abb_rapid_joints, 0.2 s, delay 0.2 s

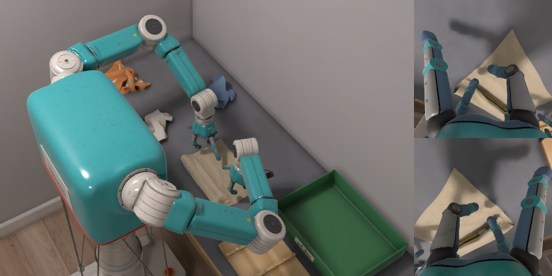R joints 51 41 -59 107 -117 92 69, 408 -168 40, 0 3 -100, -100 1 0, 26, tips 0 -19 123, 94 0 111, 0 19 123, -96 0 109. L joints 89 29 -102 95 -92 59 84, 416 65 41, 1 -2 -100, 100 0 1, 27, tips 0 20 123, 90 0 114, 0 -20 123, -91 0 113. Torso joints 432. Base. Camera -270 -937 1484, 37 53 -76, 83 -55 2
T_ROB_R: MoveAbsJ [50.8,41.2,-59.2,106.6,-116.7,91.6,68.6], vmax, fine, tool0;
T_ROB_R: g_MoveTo 25.6;
T_ROB_R: Set_thumb [0.0,-19.5,123.3];
T_ROB_R: Set_index [93.9,0.0,110.6];
T_ROB_R: Set_middle [0.0,19.5,123.3];
T_ROB_R: Set_ring [-95.9,0.0,108.8];
T_ROB_L: MoveAbsJ [89.0,28.7,-102.3,95.0,-92.1,59.4,84.2], vmax, fine, tool0;
T_ROB_L: g_MoveTo 26.6;
T_ROB_L: Set_thumb [0.0,19.8,123.0];
T_ROB_L: Set_index [90.0,0.0,113.9];
T_ROB_L: Set_middle [0.0,-20.2,123.4];
T_ROB_L: Set_ring [-91.0,0.0,113.1];
Set_torso [431.7];
Set_base [0.0,0.0,0.0];

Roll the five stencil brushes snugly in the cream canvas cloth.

T_ROB_R: MoveAbsJ [52.0,42.1,-57.8,108.9,-114.6,93.8,70.0], vmax, fine, tool0;
T_ROB_R: g_MoveTo 26.1;
T_ROB_R: Set_thumb [0.0,-19.3,123.5];
T_ROB_R: Set_index [97.2,0.0,107.3];
T_ROB_R: Set_middle [0.0,19.5,123.1];
T_ROB_R: Set_ring [-96.0,0.0,109.1];
T_ROB_L: MoveAbsJ [90.9,30.3,-101.1,97.5,-90.7,60.9,84.8], vmax, fine, tool0;
T_ROB_L: g_MoveTo 26.4;
T_ROB_L: Set_thumb [0.0,19.6,123.0];
T_ROB_L: Set_index [93.9,0.0,110.3];
T_ROB_L: Set_middle [0.0,-20.1,123.5];
T_ROB_L: Set_ring [-95.5,0.0,108.9];
Set_base [0.2,0.0,0.0];
